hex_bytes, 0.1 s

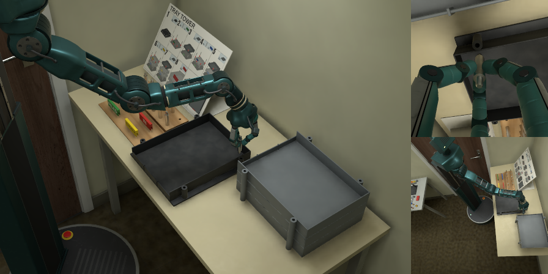R 113 1234 1294, -2 100 0, -99 -2 12, 9, tips 0 -13 152, 11 6 152, -11 7 152. Base. Camera 1363, 0 68 73, 100 0 0

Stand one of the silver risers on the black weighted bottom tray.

80C7F87FA8077E77FAFFF800800800800800800800800800800800800
